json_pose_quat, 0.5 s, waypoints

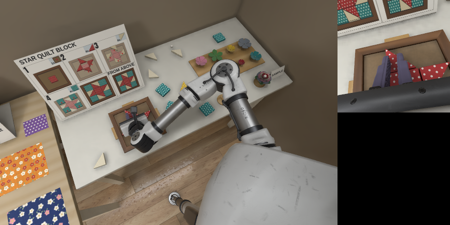R 399 520 34, 56 56 -61, 71 -70 1, 14. Base. Camera 143 273 814, 38 10 -92, 32 -95 3
{"arm": {"position": [0.399, 0.520, 0.034], "rotation": [0.166, -0.829, -0.347, -0.407], "gripper": 0.014}, "base": [0.000, 0.000, 0.000]}

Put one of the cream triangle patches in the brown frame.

{"arm": {"position": [0.444, 0.502, 0.064], "gripper": 0.054}}
